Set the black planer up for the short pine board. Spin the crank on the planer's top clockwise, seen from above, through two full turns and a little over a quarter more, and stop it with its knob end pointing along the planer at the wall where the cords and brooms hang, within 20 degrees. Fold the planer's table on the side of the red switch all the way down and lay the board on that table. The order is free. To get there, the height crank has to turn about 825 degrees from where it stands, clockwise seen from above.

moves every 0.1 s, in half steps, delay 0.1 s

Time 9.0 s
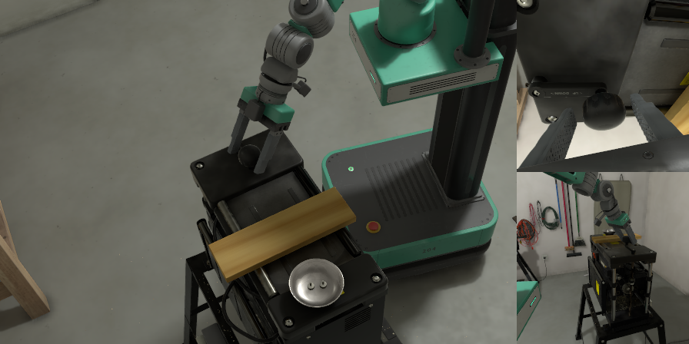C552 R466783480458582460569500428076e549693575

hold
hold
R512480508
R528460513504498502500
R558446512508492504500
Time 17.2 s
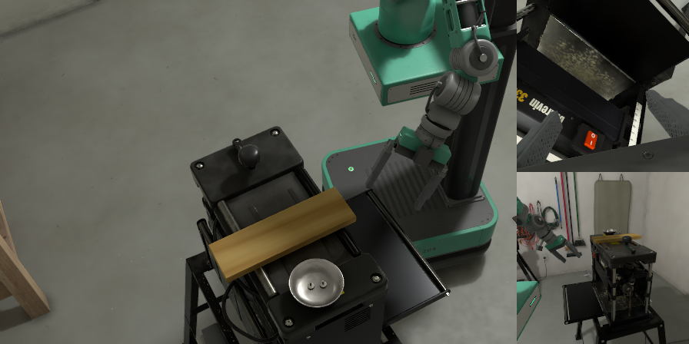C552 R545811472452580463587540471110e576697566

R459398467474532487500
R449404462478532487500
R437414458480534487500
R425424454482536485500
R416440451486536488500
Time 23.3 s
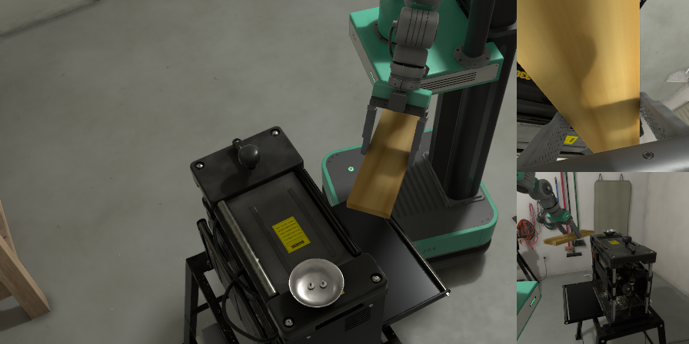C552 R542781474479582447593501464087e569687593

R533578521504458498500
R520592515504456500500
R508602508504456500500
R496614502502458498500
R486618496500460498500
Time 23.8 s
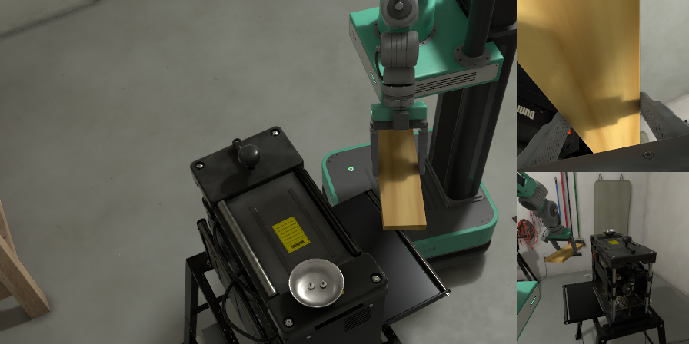C552 R549802478499584445600501500087e567689590

R482618493498462498500
R480618491498466500500
R478618491496468500500
R476620491494470500500
R474618491494474498500
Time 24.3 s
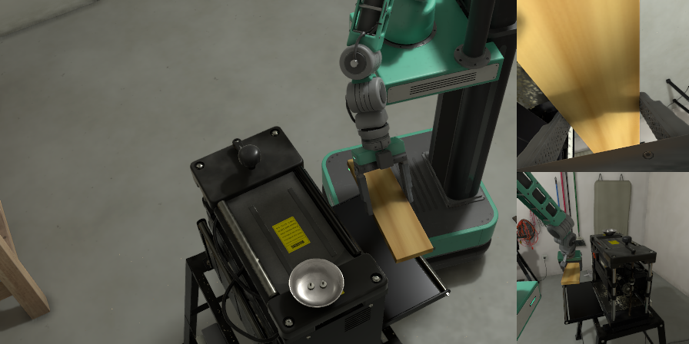C552 R545831476518583447595500531087e553701568

R474618491494478498500
R474614489496486500500
R474604489
R480594491
R482584493500500502500
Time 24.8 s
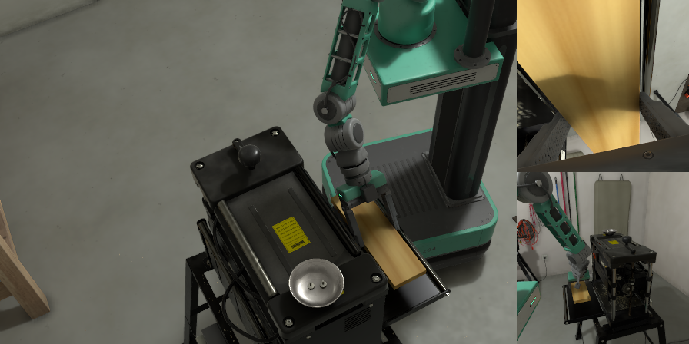C552 R540856474526581447590499543087e538723553

R488570496
R492556498
R496542500
R496530500
hold
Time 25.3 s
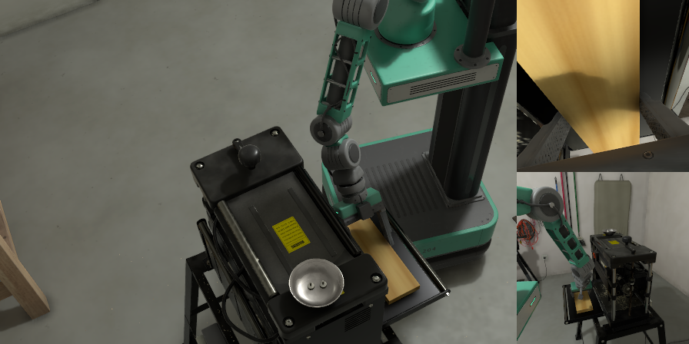C552 R537874473526581447590500544087e534737548

R500504500
hold
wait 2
R500500502500500500523
hold
hold
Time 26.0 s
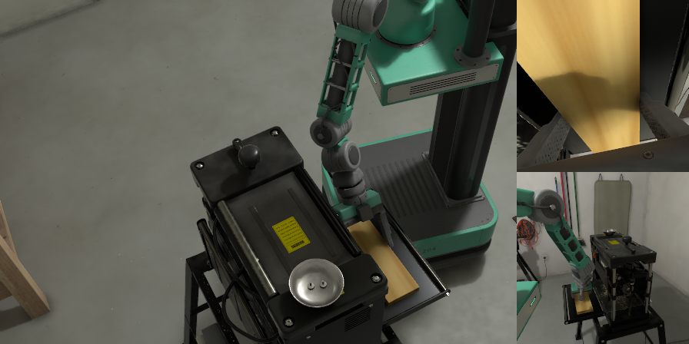C552 R537875473525581447590500543087e534738547

hold
hold
hold
hold
R500500500
R498490502
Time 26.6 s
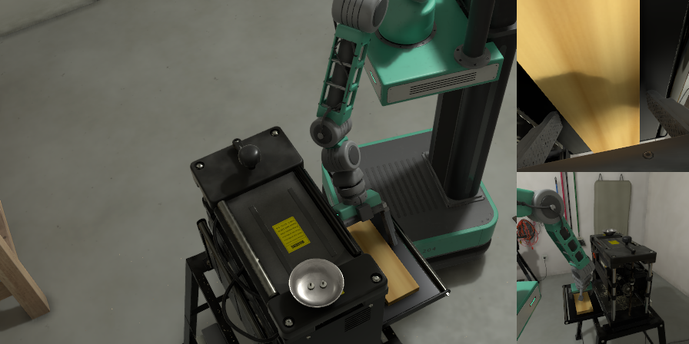C552 R537875473525581447590500543110e534738547

R496472506
R494448510
R494428514
R491418516
R491420518
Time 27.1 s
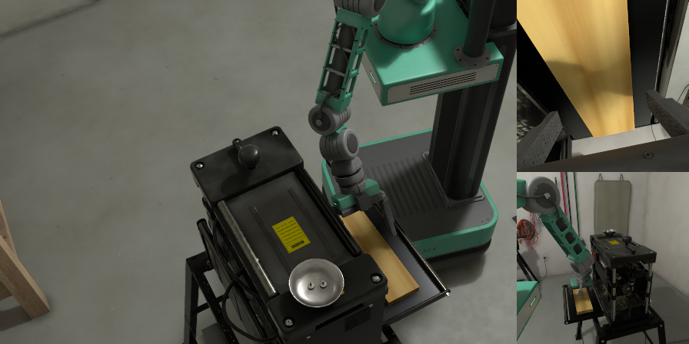C552 R536866475525581447590500543110e535731551

R494430514
R496442512
R496458508
hold
hold
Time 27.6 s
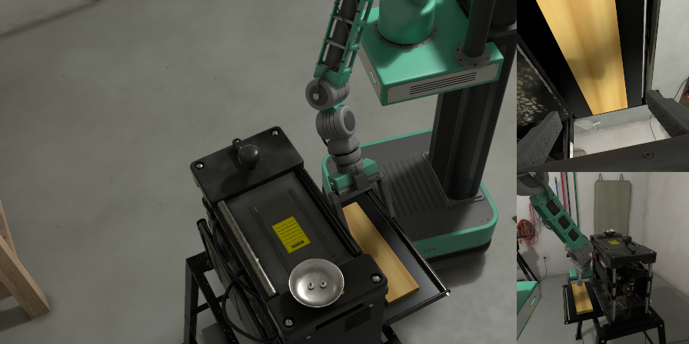C552 R535849478525581447590500543110e537718558

hold
hold
hold
hold
hold
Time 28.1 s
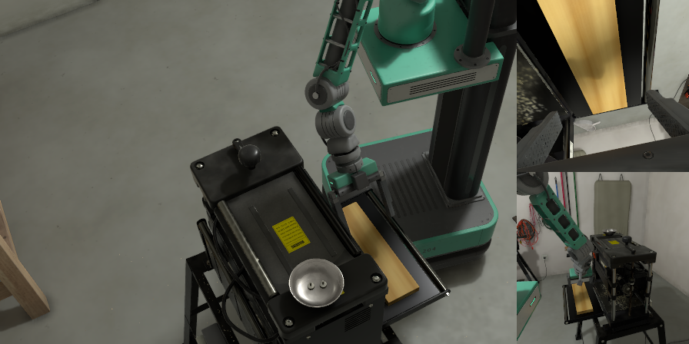C552 R535849478525581447590500543110e537717558

hold
hold
hold
hold
hold
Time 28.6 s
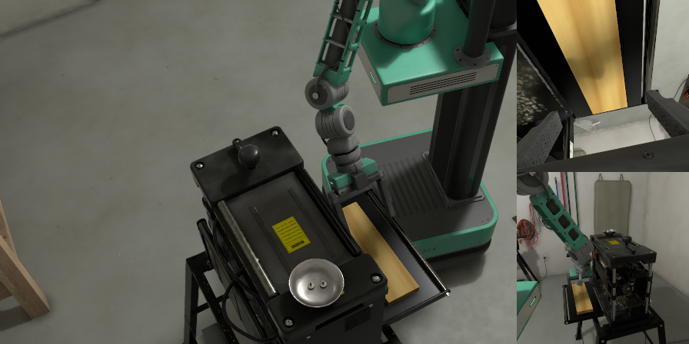C552 R535849478525581447590500543110e537717558

done
